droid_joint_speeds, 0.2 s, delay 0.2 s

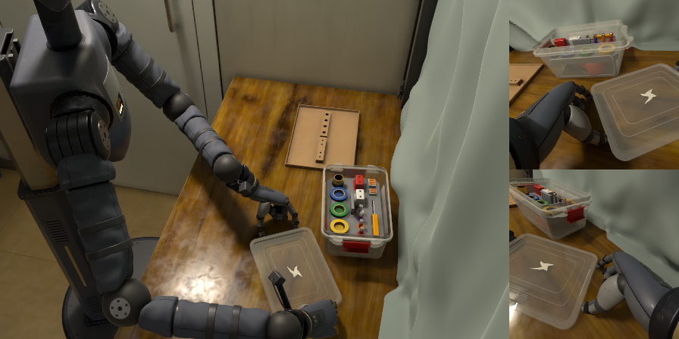R joints 7 45 3 71 84 -62 -24, 506 -440 17, -5 46 -89, 99 11 0, 52, tips 11 0 124, 13 94 125, 5 40 64, -9 38 59, -21 37 54. L joints 32 -2 -71 83 -4 -65 94, 477 -185 15, 5 -46 -89, -99 -12 1, 53, tips 12 0 124, 13 -94 125, 5 -40 64, -9 -38 59, -21 -38 54. Torso joints 697. Base. Camera 319 -1022 1123, 8 69 -72, 99 -16 -4

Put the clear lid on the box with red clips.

[-0.37, 0.25, 0.31, 0.55, 0.09, -0.10, 0.39, 0.45, 0.000, 0.000, 0.000, 0.000, 0.000, 0.000, 0.000, 0.000, 0.000, 0.000, 0.000, 0.000, 0.000, 0.000, 0.000, 0.05, 0.00, 0.05, 0.48, 0.09, -0.49, -0.08, 0.46, 0.000, 0.000, 0.000, 0.000, 0.000, 0.000, 0.000, 0.000, 0.000, 0.000, 0.000, 0.000, 0.000, 0.000, 0.000, 0.006, 0.000, 0.000, 0.00]
